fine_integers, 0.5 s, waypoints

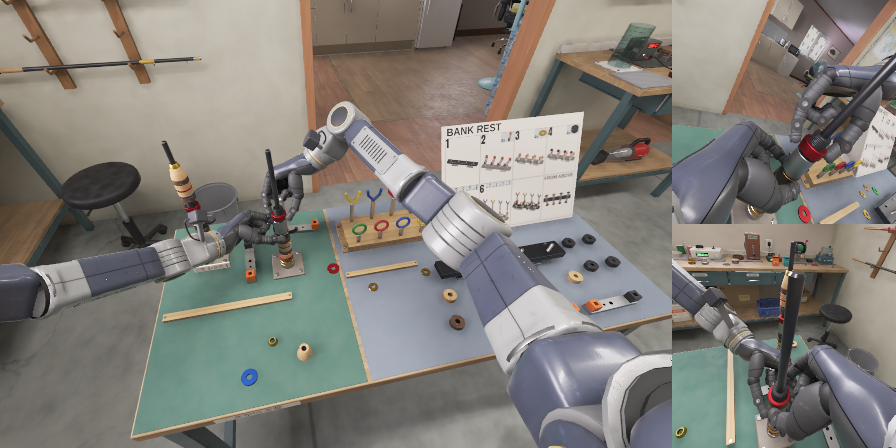R 620 3 188, -41 29 -86, 57 82 0, 20, tips 14 23 124, 15 71 126, 7 44 75, -10 41 65, -22 39 59. L 619 10 127, -9 -92 -38, -100 10 0, 14, tips 16 -25 125, 15 -65 126, 6 -45 63, -10 -43 56, -22 -42 50. Base. Head -12 45. Camera 115 -17 646, 69 -15 -71, -21 -98 0
62042,295,18763,-7888,-25098,-2094,1986,1439,2264,12398,1467,7124,12581,652,4374,7453,-977,4072,6546,-2156,3889,5920,61860,997,12744,14006,-15438,9388,1437,1590,-2539,12463,1531,-6456,12559,639,-4495,6252,-1032,-4277,5555,-2206,-4173,5047,0,0,0,-2080,7870

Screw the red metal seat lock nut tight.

62004,251,18797,-9232,-24769,-2448,1306,1439,2664,12398,1469,6440,12523,654,4340,7433,-979,4075,6533,-2089,3875,5883,61820,1032,12744,14006,-15431,9382,16,1656,-3956,12150,1770,-4804,12055,638,-4504,6256,-1045,-4302,5521,-2165,-4172,5049,5,-3,-5,-2078,7869
